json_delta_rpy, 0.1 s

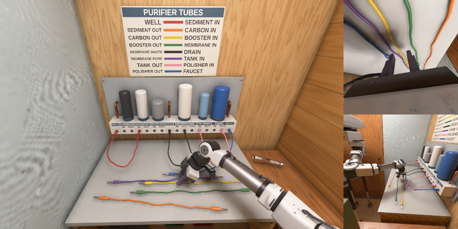R 709 -38 42, 7 49 -87, -99 12 -2, 32. Base. Head 0 28. Camera 261 0 619, 88 0 -47, 0 -100 0

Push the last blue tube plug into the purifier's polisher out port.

{"arm": {"position": {"x": 14.2, "y": 0.8, "z": -0.2}}}
